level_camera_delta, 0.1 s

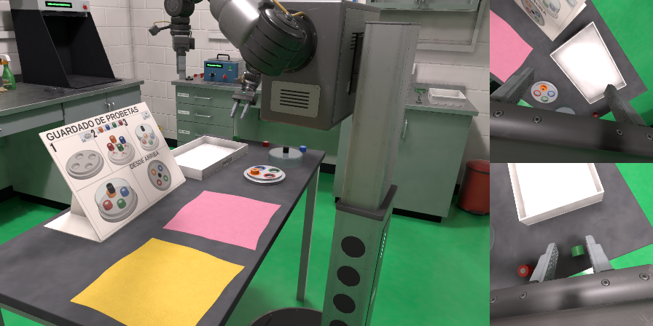R -20 411 1669, -33 79 -51, -84 0 55, 44. L -207 171 1269, -1 100 1, -23 -1 97, 110. Base. Camera 532, 1 36 93, 100 -3 0

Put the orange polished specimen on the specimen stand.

R500522500500500500500 L500522500 B500500500
